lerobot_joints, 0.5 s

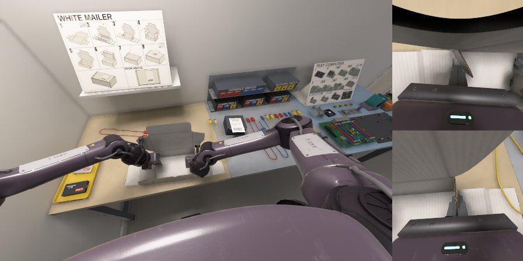R joints 64 33 -108 106 -41 -65 146, 458 -86 19, 61 -5 -79, -9 -100 -1, 3. L joints 69 46 -100 102 -49 -20 129, 464 125 32, 21 -24 -95, -16 -97 21, 0. Torso joints 834. Base. Camera 126 -16 688, 61 -14 -78, -22 -98 0
{"right_j1.pos": 63.6, "right_j2.pos": 33.0, "right_j3.pos": -107.5, "right_j4.pos": 105.9, "right_j5.pos": -40.5, "right_j6.pos": -64.8, "right_j7.pos": 146.4, "right_grip.pos": 2, "left_j1.pos": 69.5, "left_j2.pos": 46.4, "left_j3.pos": -99.8, "left_j4.pos": 102.2, "left_j5.pos": -48.7, "left_j6.pos": -19.6, "left_j7.pos": 129.1, "left_grip.pos": 0, "t1.pos": 833.6, "forward.pos": 0.0, "left.pos": 0.0, "turn_left.pos": 0.0}

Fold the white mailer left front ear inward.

{"right_j1.pos": 64.0, "right_j2.pos": 32.5, "right_j3.pos": -109.5, "right_j4.pos": 104.9, "right_j5.pos": -38.2, "right_j6.pos": -64.5, "right_j7.pos": 145.7, "right_grip.pos": 3, "left_j1.pos": 74.3, "left_j2.pos": 58.4, "left_j3.pos": -101.0, "left_j4.pos": 104.3, "left_j5.pos": -58.5, "left_j6.pos": -5.3, "left_j7.pos": 125.9, "left_grip.pos": 4, "t1.pos": 832.8, "forward.pos": -0.1, "left.pos": 0.0, "turn_left.pos": 0.0}
